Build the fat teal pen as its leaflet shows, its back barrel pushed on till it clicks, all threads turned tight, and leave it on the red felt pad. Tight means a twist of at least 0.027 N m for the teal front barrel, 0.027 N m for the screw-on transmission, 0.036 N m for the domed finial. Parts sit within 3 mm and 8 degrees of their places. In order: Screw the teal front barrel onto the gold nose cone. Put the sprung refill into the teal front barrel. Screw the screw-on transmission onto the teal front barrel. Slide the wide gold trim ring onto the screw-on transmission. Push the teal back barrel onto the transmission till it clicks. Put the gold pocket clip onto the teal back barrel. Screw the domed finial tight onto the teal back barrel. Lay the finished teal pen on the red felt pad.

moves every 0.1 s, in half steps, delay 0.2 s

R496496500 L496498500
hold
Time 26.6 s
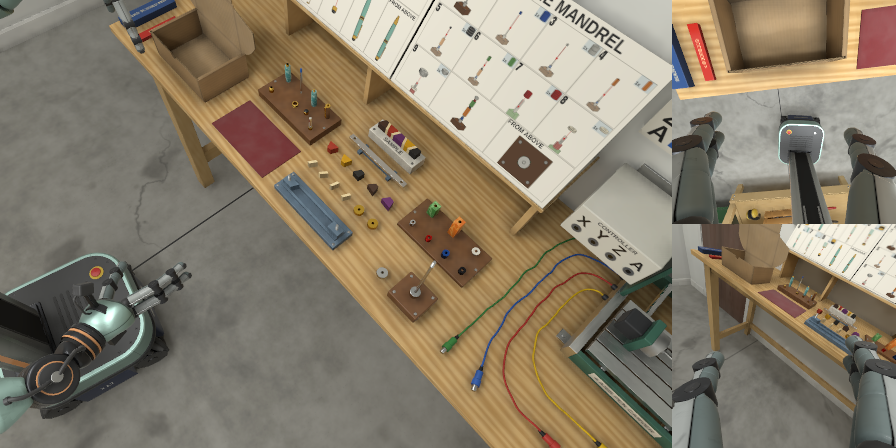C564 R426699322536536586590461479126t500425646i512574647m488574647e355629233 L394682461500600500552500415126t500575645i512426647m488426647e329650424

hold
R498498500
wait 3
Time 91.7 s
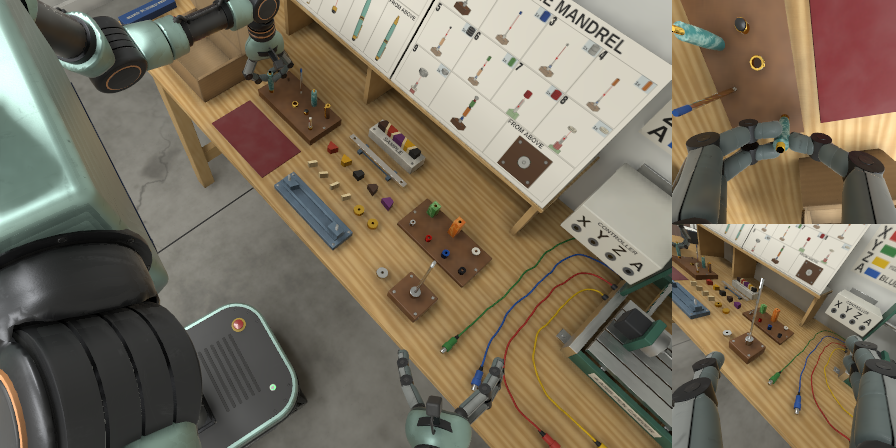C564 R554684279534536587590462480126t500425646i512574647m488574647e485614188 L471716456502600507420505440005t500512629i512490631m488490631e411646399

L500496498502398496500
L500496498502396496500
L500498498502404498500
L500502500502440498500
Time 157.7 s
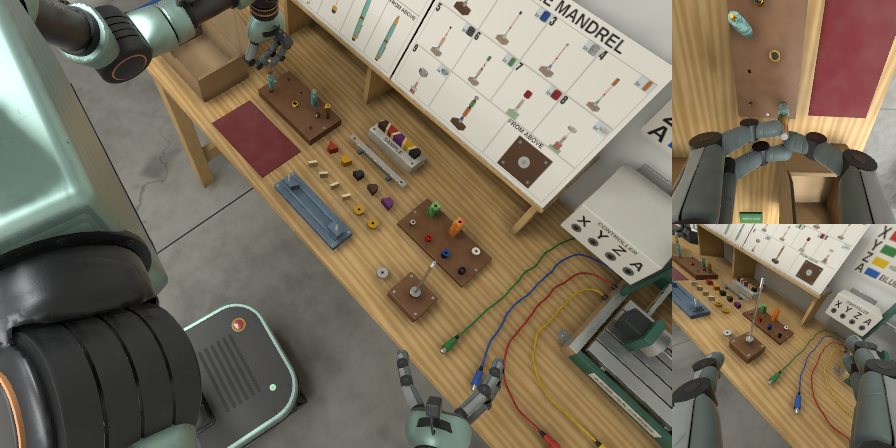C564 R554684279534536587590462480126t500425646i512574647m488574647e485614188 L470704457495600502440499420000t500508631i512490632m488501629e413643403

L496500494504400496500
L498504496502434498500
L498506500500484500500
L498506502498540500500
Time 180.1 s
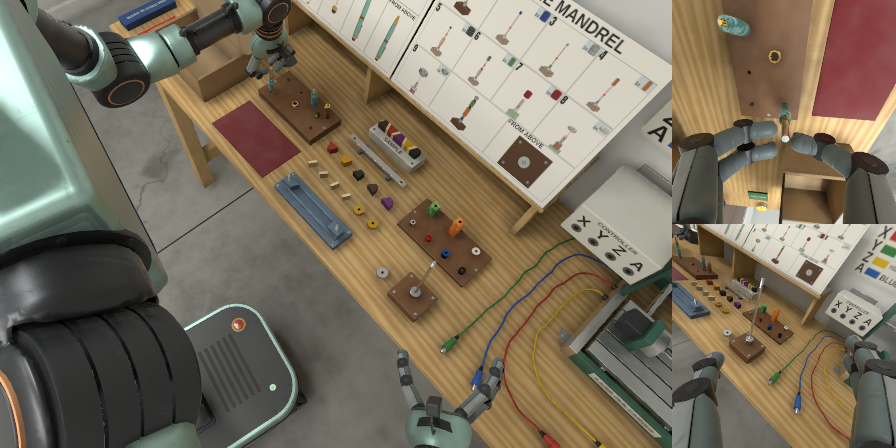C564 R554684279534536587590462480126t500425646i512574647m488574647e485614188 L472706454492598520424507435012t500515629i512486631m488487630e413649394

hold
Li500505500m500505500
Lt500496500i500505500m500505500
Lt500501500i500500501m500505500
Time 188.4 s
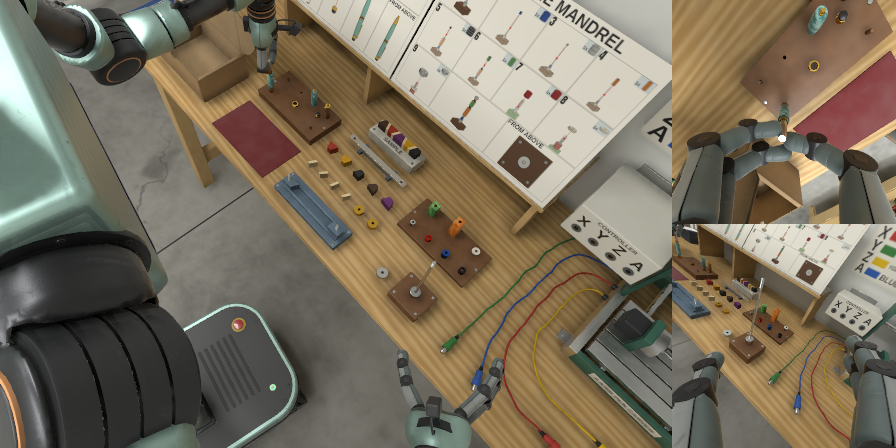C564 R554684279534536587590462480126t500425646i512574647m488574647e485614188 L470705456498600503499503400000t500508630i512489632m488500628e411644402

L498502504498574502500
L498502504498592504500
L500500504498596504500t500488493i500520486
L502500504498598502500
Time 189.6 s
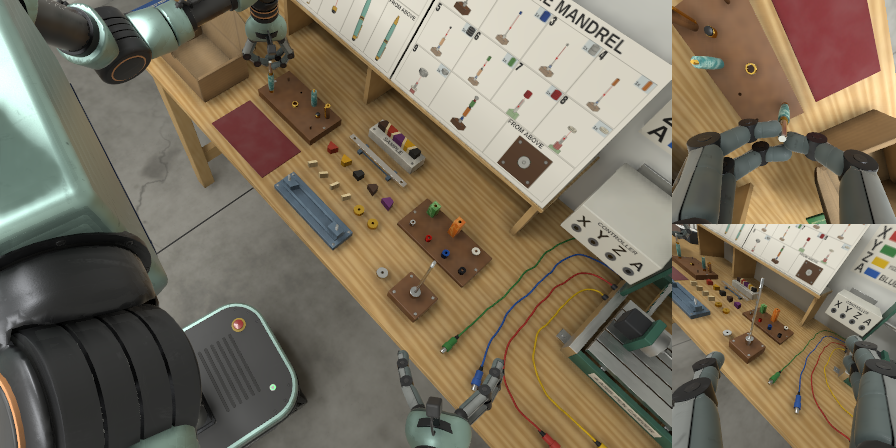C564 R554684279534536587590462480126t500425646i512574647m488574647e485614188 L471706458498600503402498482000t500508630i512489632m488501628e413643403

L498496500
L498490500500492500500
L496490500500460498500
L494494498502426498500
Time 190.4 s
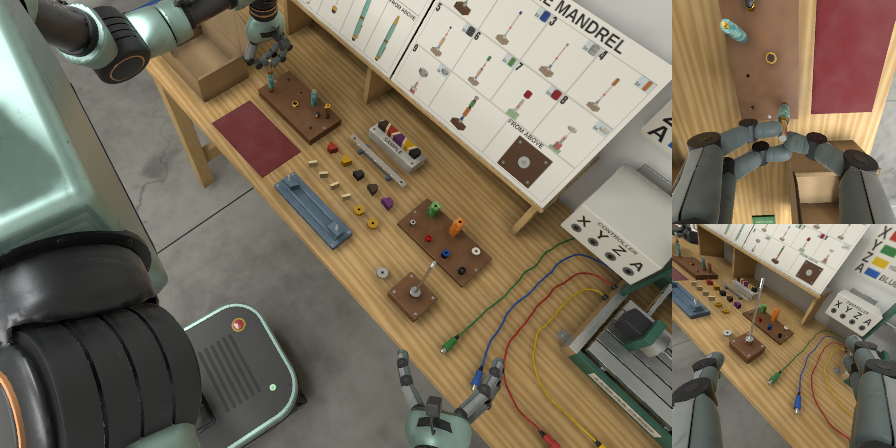C564 R554684279534536587590462480126t500425646i512574647m488574647e485614188 L470705457497600503430500429000t500508630i512490632m488501628e412644403

L496498494502406496500
L496498496502412496500
L496504496500442498500
L498508498500484500500
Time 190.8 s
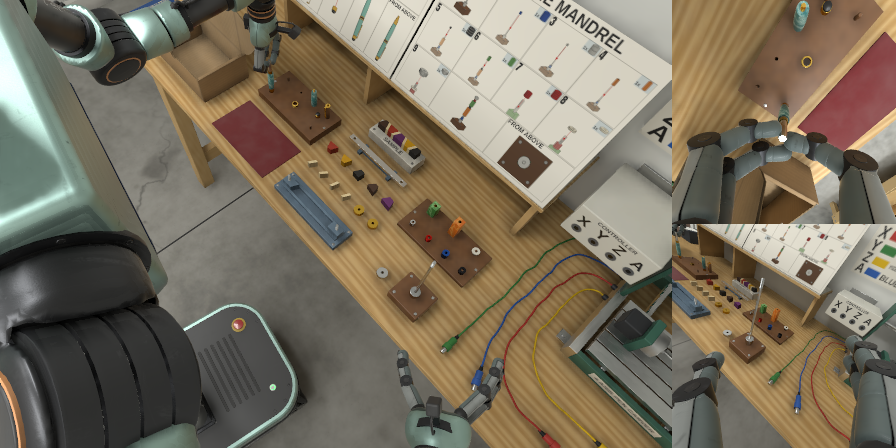C564 R554684279534536587590462480126t500425646i512574647m488574647e485614188 L470704456498600503490503401000t500508630i512490632m488501628e411644402

L500506502500534502500
L500502504498574502500
L498502504498592502500
L498500506498596502500
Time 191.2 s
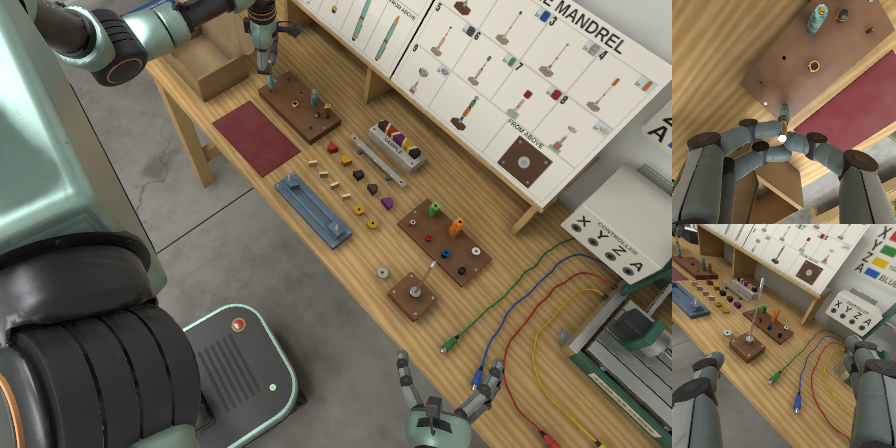C564 R554684279534536587590462480126t500425646i512574647m488574647e485614188 L470706456498600503465502406000t500508630i512490632m488501628e412644402

L500500504498596504500
L502500504498596504500
L504500502498596504500
L502502502498588502500
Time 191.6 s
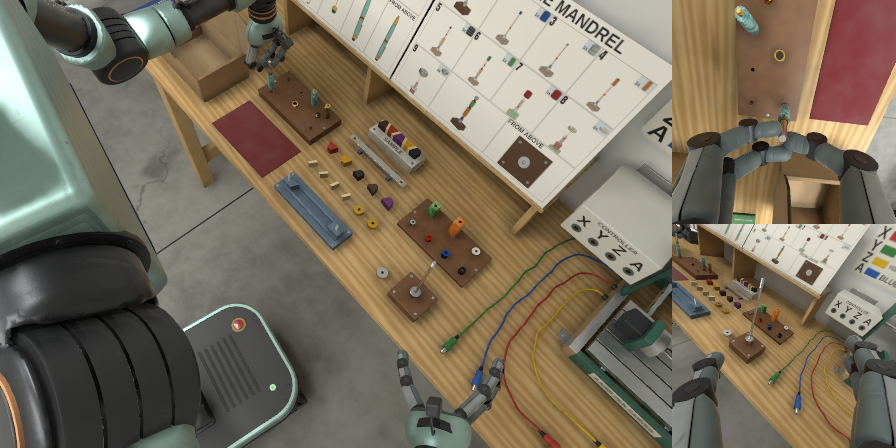C564 R554684279534536587590462480126t500425646i512574647m488574647e485614188 L471706457497600503418500443000t500508630i512490632m488501628e413644402

L500502502498556502500
Li500520485
L498500500500504500500
hold
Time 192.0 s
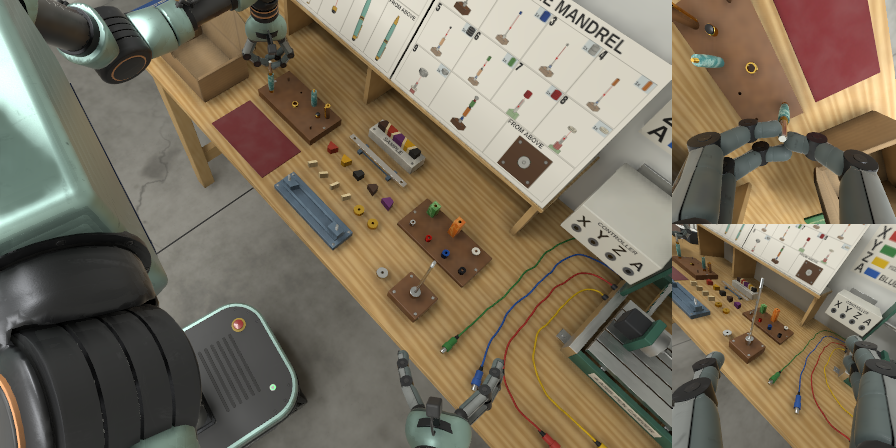C564 R554684279534536587590462480126t500425646i512574647m488574647e485614188 L471706458497600503402498482000t500508630i512490632m488501628e414643403

hold
L498496500
L498490498
L498490500
hold
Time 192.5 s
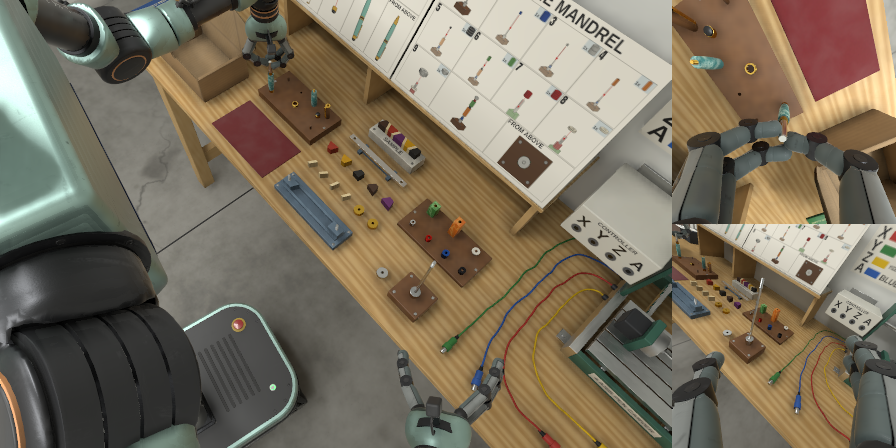C564 R554684279534536587590462480126t500425646i512574647m488574647e485614188 L471705458497600503402498482000t500509630i512490632m488501628e413643403

hold
hold
L496498498500460498500
L494498498502422498500
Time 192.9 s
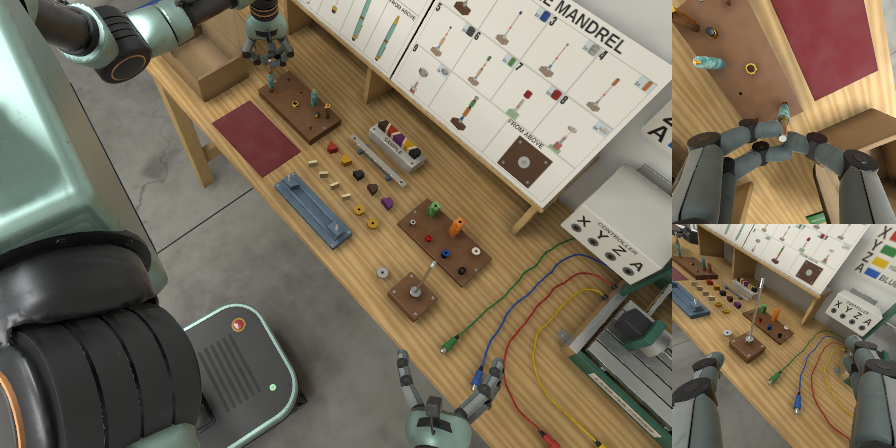C564 R554684279534536587590462480126t500425646i512574647m488574647e485614188 L471704458497600503402498479000t500509630i512490632m488501628e413643403

L492498497502406498500
L494498496502408496500
L494498496502404496500
L496498496502404496500
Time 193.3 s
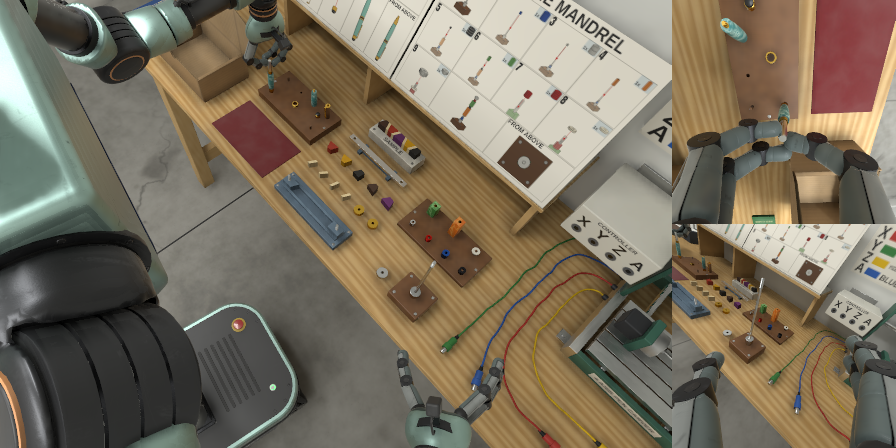C564 R554684279534536587590462480126t500425646i512574647m488574647e485614188 L470705457497600503430500429000t500509630i512490632m488501628e412644403

L496498494502404498500
L496500494502410498500
L498504496502444498500
L498508500502486498500
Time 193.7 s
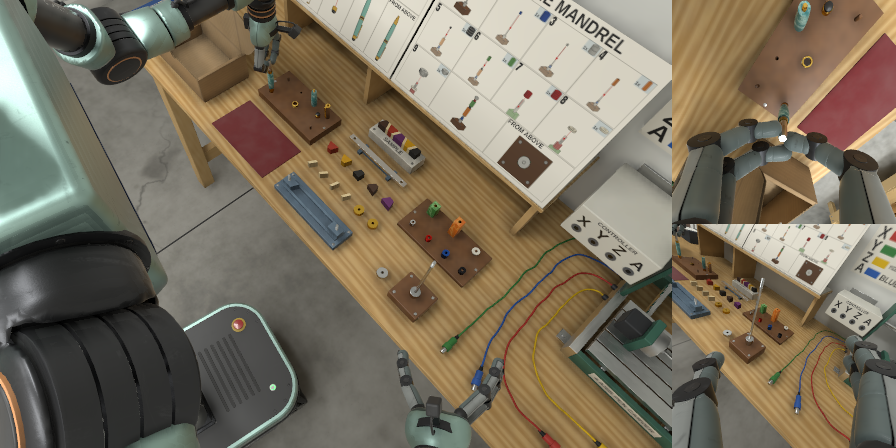C564 R554684279534536587590462480126t500425646i512574647m488574647e485614188 L470705456497600503491502400000t500509630i512490632m488501628e412644402

L498506502500542500500
L498502504498586504500
L498502506498610504500
L502500506496614504500
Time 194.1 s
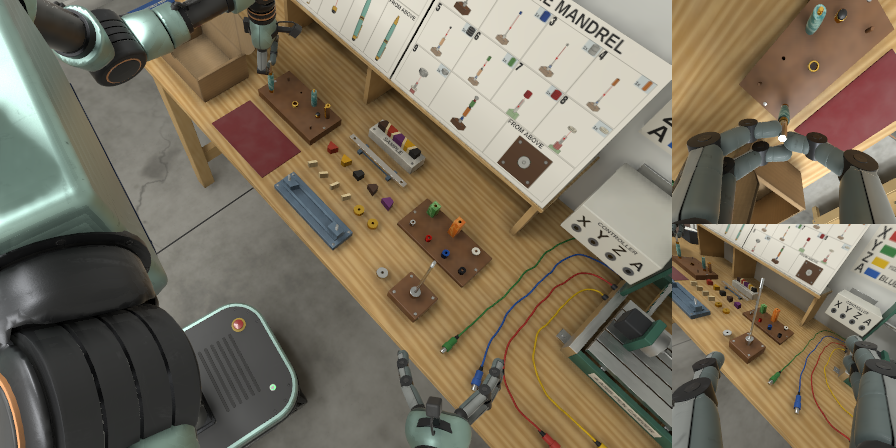C564 R554684279534536587590462480126t500425646i512574647m488574647e485614188 L470706456497600503470502405000t500509630i512490632m488501628e412644402

L502500504496612504500
L502500502498604502500
L500496502500568502500
L498490500500520500500
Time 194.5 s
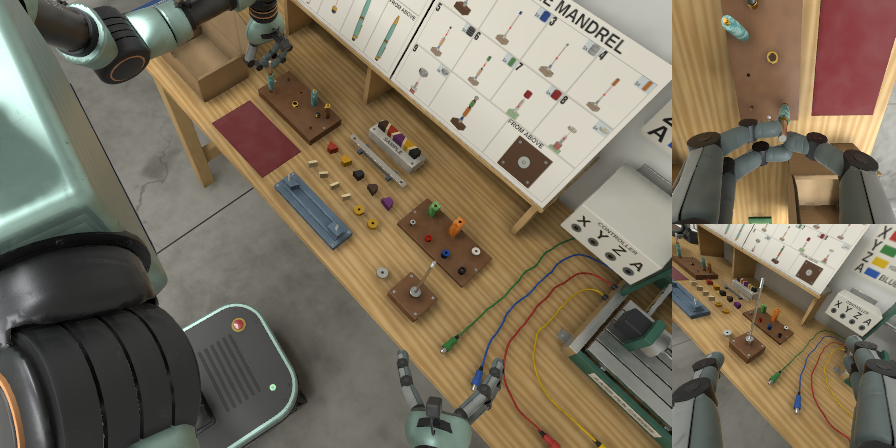C564 R554684279534536587590462480126t500425646i512574647m488574647e485614188 L471706457498600503408499461000t500509630i512490632m488501628e413644403

L496490500500460498500
L494492498502414498500t500488494i500520484
L494496496502392498500
L496498494504388496500
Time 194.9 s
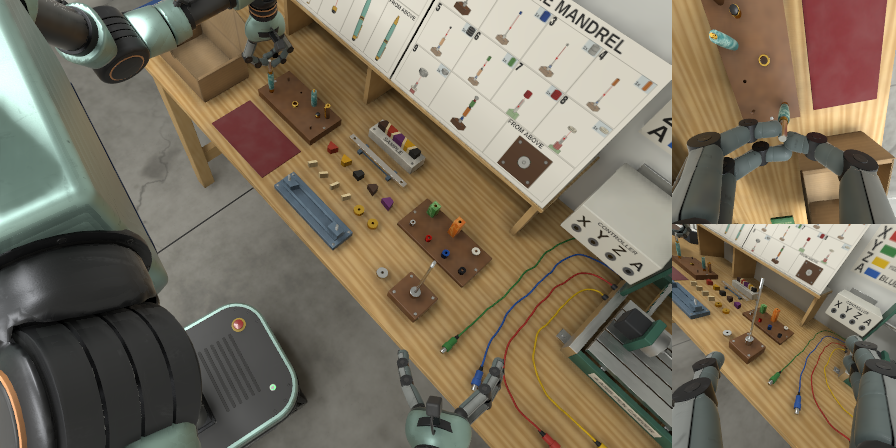C564 R554684279534536587590462480126t500425646i512574647m488574647e485614188 L470705457497600503421500439000t500508630i512490632m488501628e412643403

L496498494504386496500
L496500494502394496500
L496504496502432496500
L496508500502482498500
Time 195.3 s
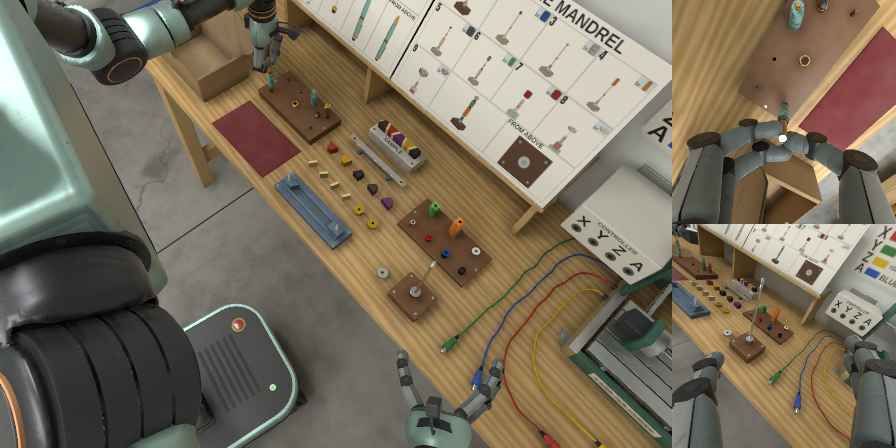C564 R554684279534536587590462480126t500425646i512574647m488574647e485614188 L470705456497600503489502401000t500508631i512490632m488501628e412644402

L498506502500542502500
L500502504498586504500
L500502506496608504500
L502502506496614504500
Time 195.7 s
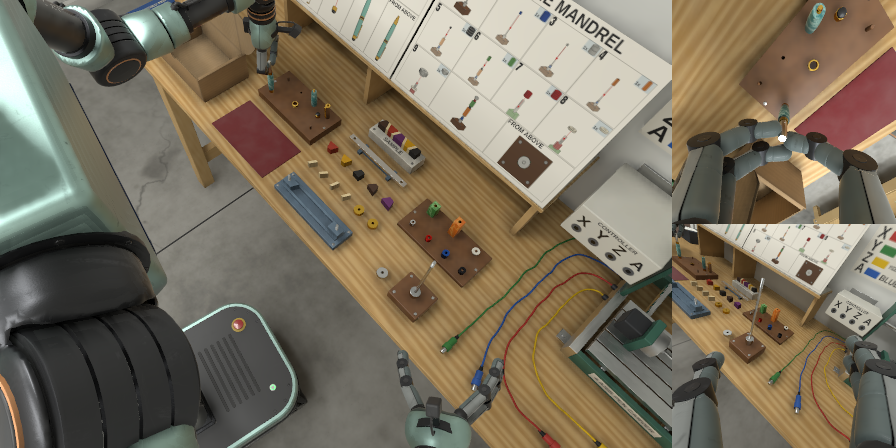C564 R554684279534536587590462480126t500425646i512574647m488574647e485614188 L470706456497600503470502405000t500508630i512490632m488501628e412644402

L502502506498614504500
L502502504498606502500
L500502502498568502500
hold
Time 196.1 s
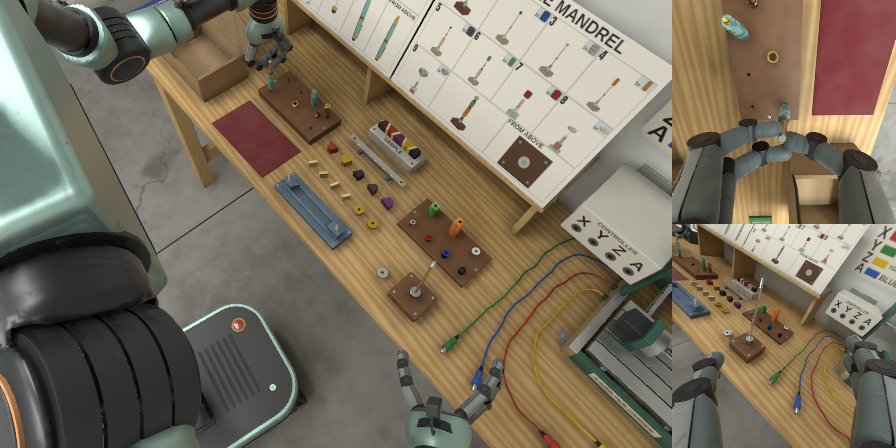C564 R554684279534536587590462480126t500425646i512574647m488574647e485614188 L471706458497600503411499455000t500508630i512489632m488501628e413643403

L498502500500504500500
hold
hold
L498496498
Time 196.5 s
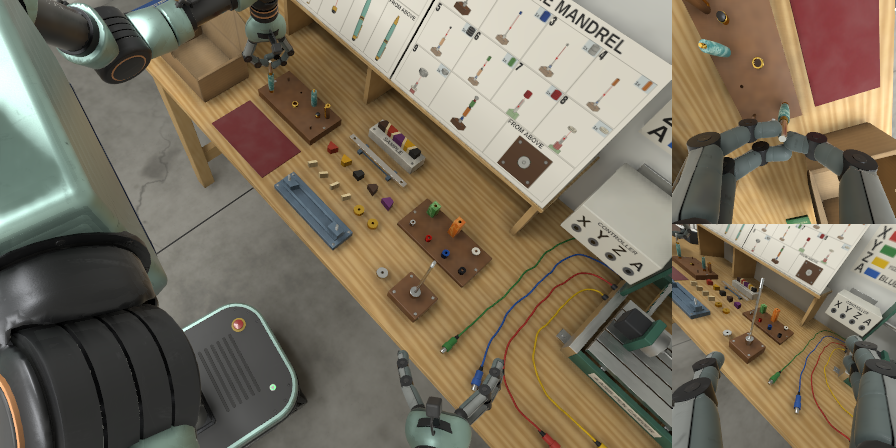C564 R554684279534536587590462480126t500425646i512574647m488574647e485614188 L471706458497600503406499466000t500508630i512490632m488501628e413643403

L498490498
L498490500
hold
hold
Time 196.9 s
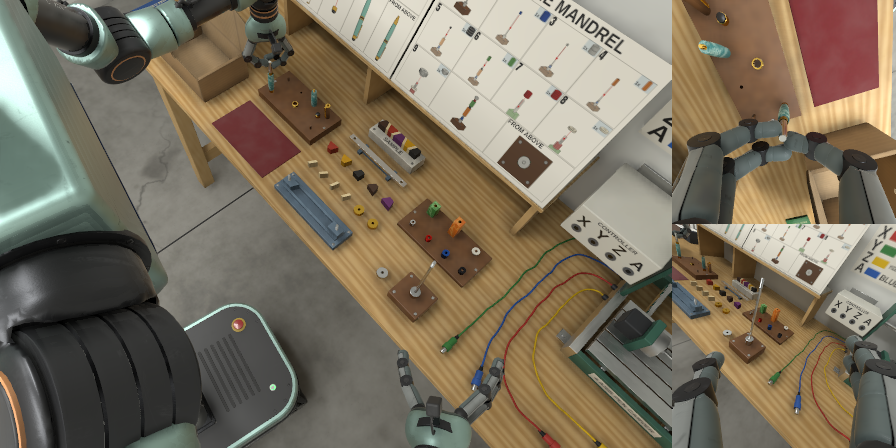C564 R554684279534536587590462480126t500425646i512574647m488574647e485614188 L471705458497600503406498466000t500508631i512490632m488501628e413643403

hold
hold
L496498498500456498500
L494498498502410496500
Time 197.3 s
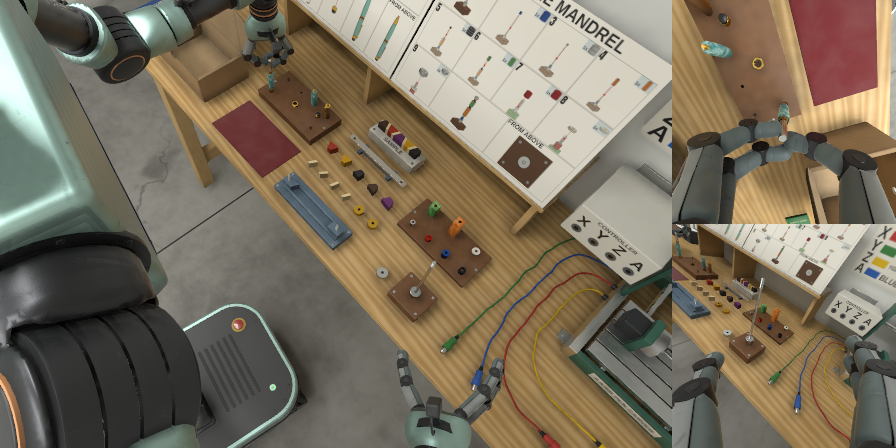C564 R554684279534536587590462480126t500425646i512574647m488574647e485614188 L471704458497600503407499463000t500508631i512490632m488501628e413643403

L492498495504388496500
L494498494502388496500
L496498494502388496500
L496500494502396496500
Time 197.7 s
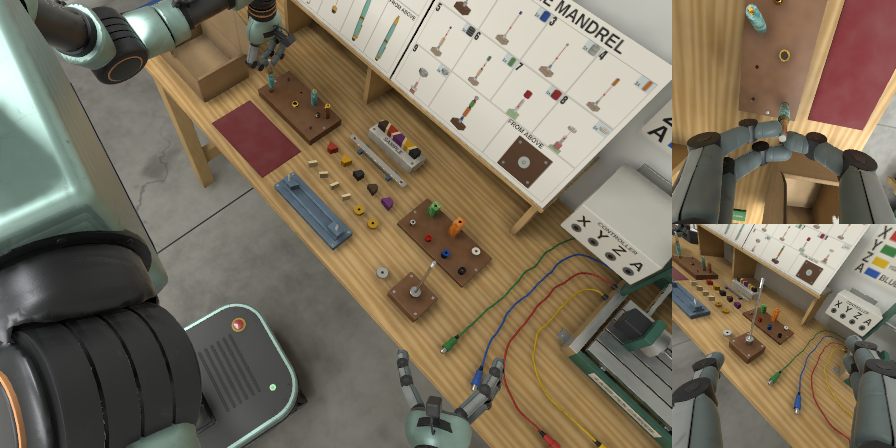C564 R554684279534536587590462480126t500425646i512574647m488574647e485614188 L470704457498600503452501412000t500508631i512490632m488501628e412644402

L496506496502434498500
L498508498500482500500
L500506502500542502500
L498502506498588502500
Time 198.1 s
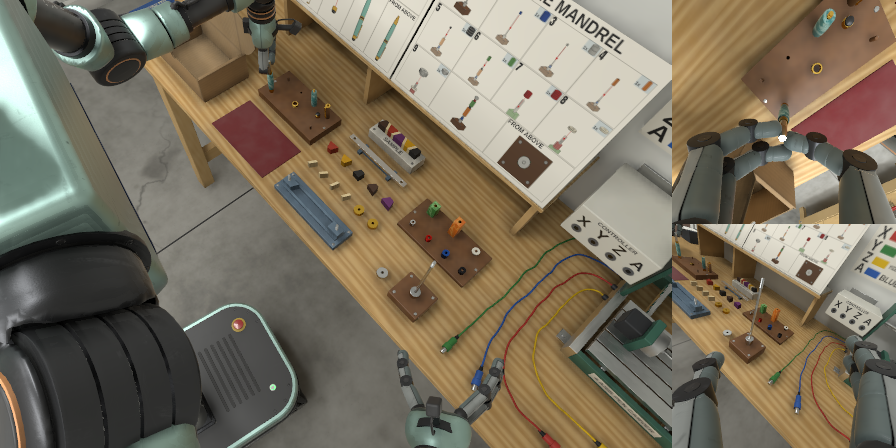C564 R554684279534536587590462480126t500425646i512574647m488574647e485614188 L470705456497600503494503400000t500508631i512490632m488501628e412644402

L498502506498610502500
L500502506498616504500
L502502504498618504500
L504502504496612504500
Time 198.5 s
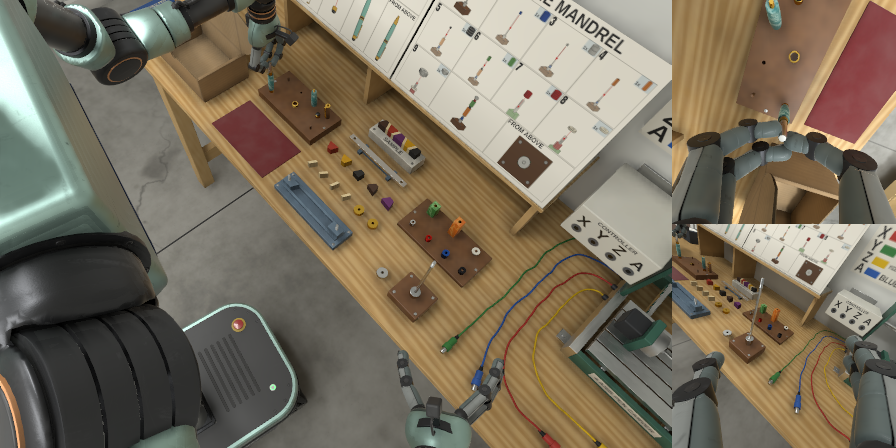C564 R554684279534536587590462480126t500425646i512574647m488574647e485614188 L470706457498600503432501427000t500508631i512490632m488501628e412644402

L502498502498582502500
L500492500500536502500
L496490498502476500500
L496492498502422496500
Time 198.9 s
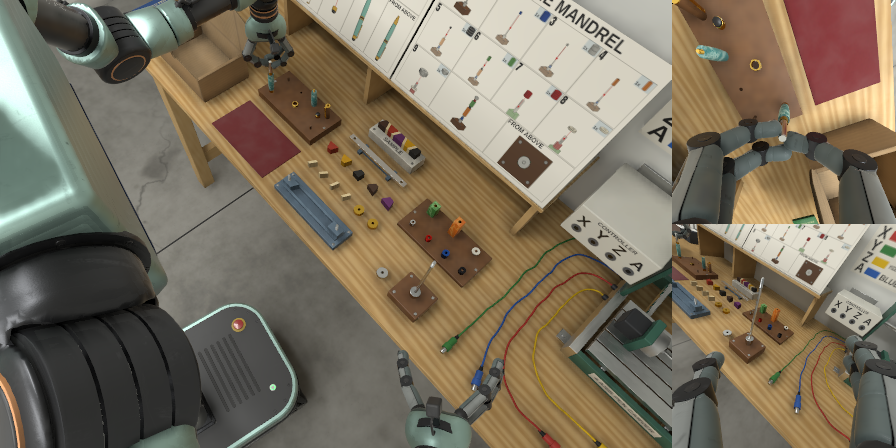C564 R554684279534536587590462480126t500425646i512574647m488574647e485614188 L471705458497600503403498475000t500508631i512490632m488501628e413643403

L492498495502394496500
L492498495502384496500
L494498494502384496500
L496498494504384496500
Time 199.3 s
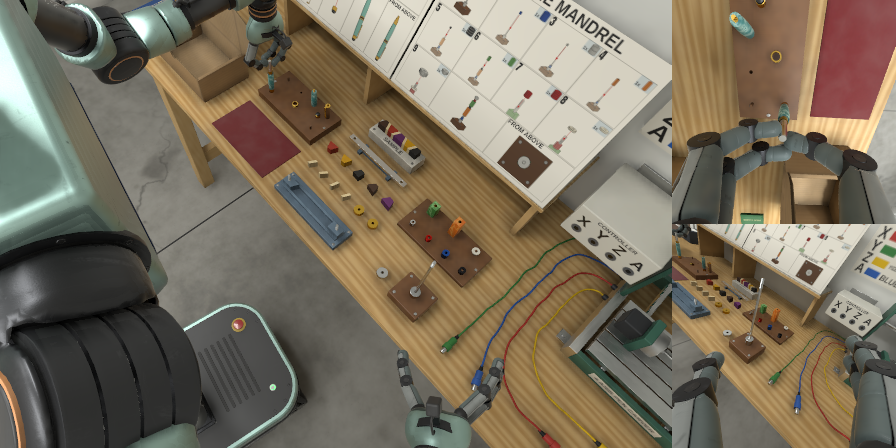C564 R554684279534536587590462480126t500425646i512574647m488574647e485614188 L470705457497600503440501420000t500508631i512490632m488501628e412644403

L496502494502404496500
L498506498500452498500
L498506502500506500500
L500504504500564502500
